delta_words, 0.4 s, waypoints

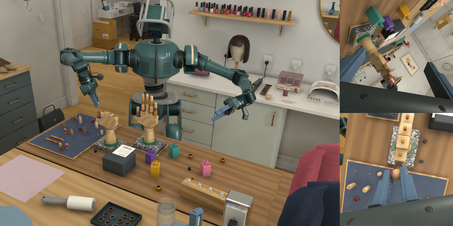R -348 718 1526, 35 94 -3, -8 -1 -100, 14. L 260 748 1482, -84 38 -40, 3 -70 -72, 100. Base. Camera 960, 1 45 89, 100 -3 0

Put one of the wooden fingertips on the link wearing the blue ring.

R down 6 tipaway 0 close 14 L right 0 B500500500
